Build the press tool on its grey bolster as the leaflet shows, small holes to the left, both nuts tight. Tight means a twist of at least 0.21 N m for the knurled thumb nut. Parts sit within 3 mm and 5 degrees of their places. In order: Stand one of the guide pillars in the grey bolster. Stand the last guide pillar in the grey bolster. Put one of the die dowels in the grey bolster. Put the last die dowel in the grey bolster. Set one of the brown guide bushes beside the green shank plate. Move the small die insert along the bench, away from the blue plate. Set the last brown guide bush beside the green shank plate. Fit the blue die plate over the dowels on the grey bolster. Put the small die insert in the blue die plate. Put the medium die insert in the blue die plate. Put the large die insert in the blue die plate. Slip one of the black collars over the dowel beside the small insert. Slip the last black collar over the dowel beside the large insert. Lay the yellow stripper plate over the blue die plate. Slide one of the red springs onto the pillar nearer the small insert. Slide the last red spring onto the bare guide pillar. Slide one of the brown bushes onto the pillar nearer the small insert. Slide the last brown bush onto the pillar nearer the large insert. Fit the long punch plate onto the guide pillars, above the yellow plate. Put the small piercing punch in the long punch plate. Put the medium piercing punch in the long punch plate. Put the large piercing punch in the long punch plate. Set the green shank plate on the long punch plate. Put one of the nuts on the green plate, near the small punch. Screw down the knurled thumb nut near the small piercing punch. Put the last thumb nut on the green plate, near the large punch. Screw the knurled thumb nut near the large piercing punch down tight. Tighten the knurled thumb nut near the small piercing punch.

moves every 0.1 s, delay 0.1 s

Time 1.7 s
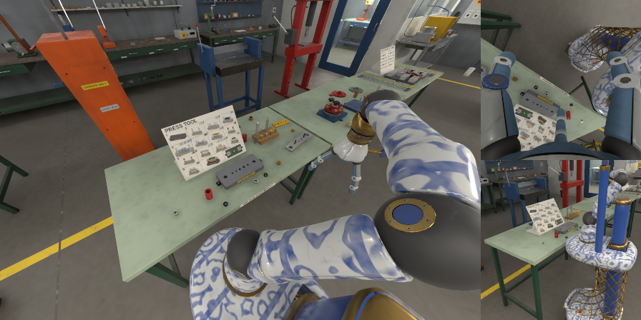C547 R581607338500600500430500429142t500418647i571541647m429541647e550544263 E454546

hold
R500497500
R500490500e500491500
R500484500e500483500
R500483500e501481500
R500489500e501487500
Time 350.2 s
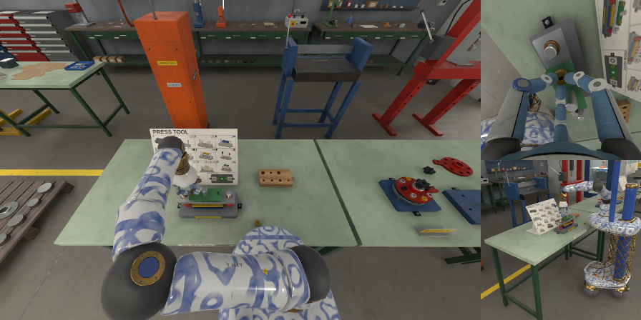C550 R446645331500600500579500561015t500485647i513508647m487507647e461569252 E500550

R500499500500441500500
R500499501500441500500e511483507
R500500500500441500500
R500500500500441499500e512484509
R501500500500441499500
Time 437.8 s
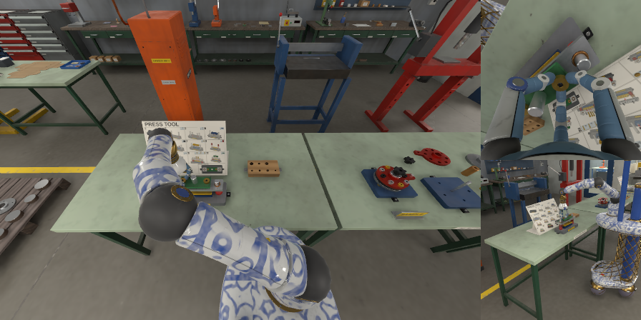C550 R431650347500600500469500595021t500481645i515508645m483510646e466566276 E500550

hold
R501498500500503500500
R501498500500506500500t501522487i469493481m523473478
R501498500500508500500
R501498499500508500500
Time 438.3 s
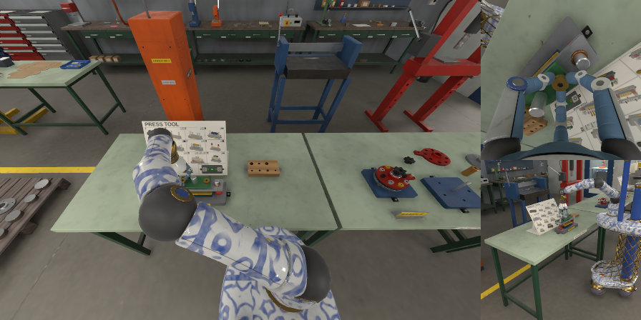C550 R431650347500600500474500597021t500481645i515508645m483510646e465566276 E500550

hold
hold
R501498499500505501500t501523487i472489482
R501498499500508500500t501524487i480483485
R499498499500509500500t500525486i496478493m523485482
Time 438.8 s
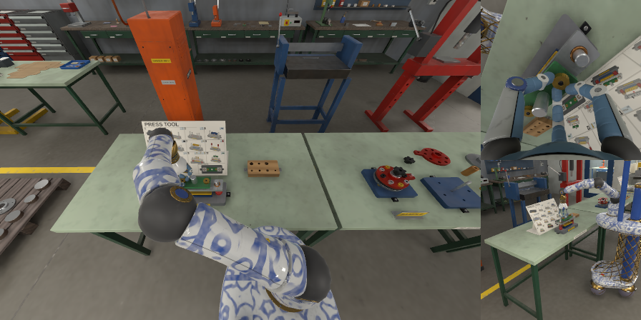C550 R431650347500600500481500598020t500480645i499518640m483501644e465566276 E500550

R497499501500508500500t500519490i500486498m519503493
R498500501500506501500
Rt500521489i494491495m520502492
R498501502t500523488i492489494m522501491
Rt500519492i496492499m517503496
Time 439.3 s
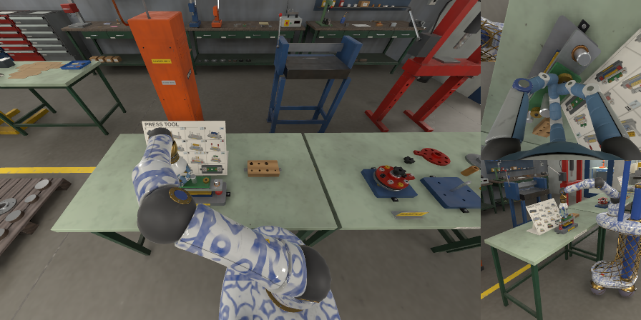C550 R431649346500600499492501600005t500487645i494503636m492491638e465566276 E500550

Rt500516493i499496501m513503498
Rt500509494i507501503m506507500
Rt500492498i522509508m492516504
Rt500482500i530514509m481522506
Rt500483500i531514509m479523507
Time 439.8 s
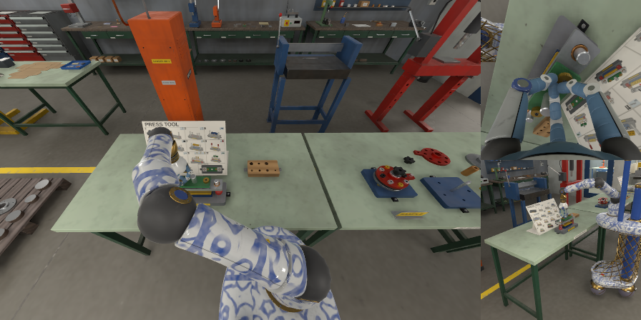C550 R431649347500600499493501600006t500483646i497504637m490493640e465566276 E500550

R498503502t500487501i537517510m477525507
Ri538517509m478525505
Ri530514507m493510501
Ri529515507m501501500
Ri503501502m505497500
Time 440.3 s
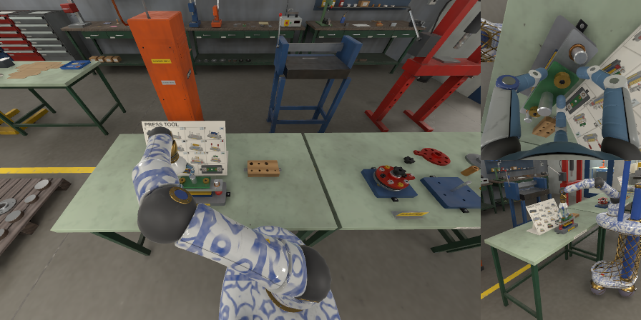C550 R431649347500600500493500600060t500467647i536520647m466520647e465566275 E500550

Ri491495500
Ri487494499
R500500500
hold
hold
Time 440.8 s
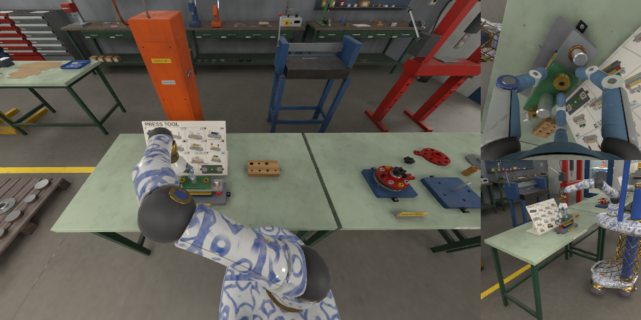C550 R431649347500600500493500600052t500467647i530517647m471517647e465566276 E500550

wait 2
R500499500
R500497500
R501491500
R501483500
R500477500
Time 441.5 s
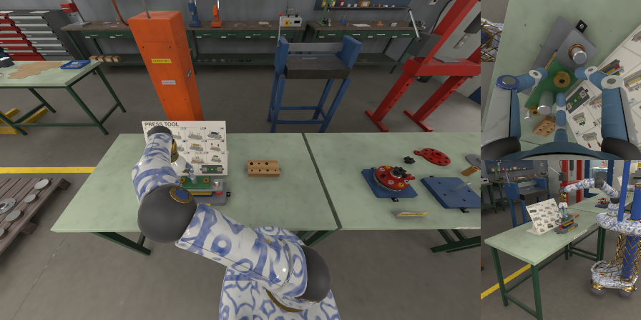C550 R431647347500600500493500600051t500467647i529517647m471517647e465566275 E500550

R500474500e504494497
R500467500
R500460499
R501454500
R501453500
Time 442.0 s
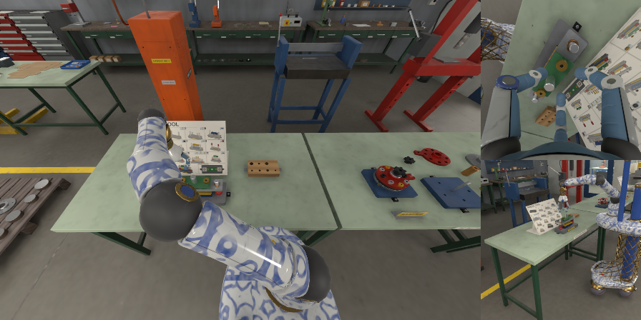C550 R431629347500600500492500600051t500467647i529517647m471517647e469561275 E500550

R500461500
R500473500
R500487501
R500496500
hold
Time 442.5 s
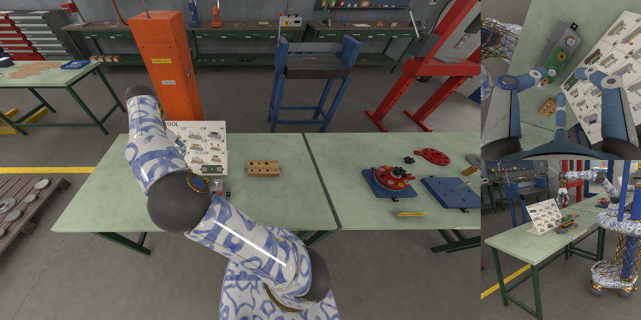C550 R431614347500600500493500600051t500467647i529517647m471517647e473556277 E500550

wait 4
R500501501
hold
R500500500
hold
hold
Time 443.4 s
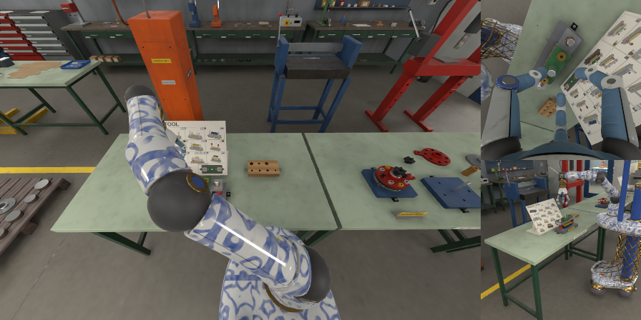C550 R431615347500600500492500600051t500467647i529517647m471517647e473557277 E500550

hold
hold
hold
hold
hold
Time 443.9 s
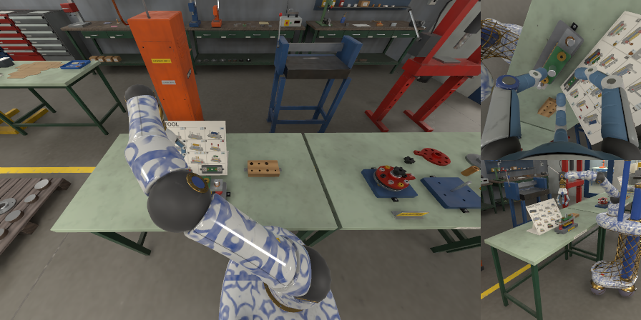C550 R431615347500600500492500600051t500467647i529517647m471517647e473557277 E500550

hold
hold
hold
hold
hold
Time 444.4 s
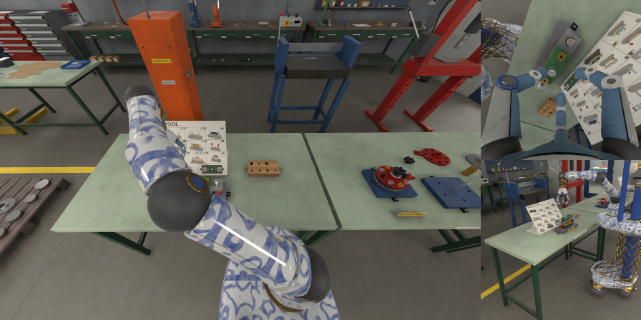C550 R431615347500600500492500600051t500467647i529517647m471517647e473557277 E500550

done
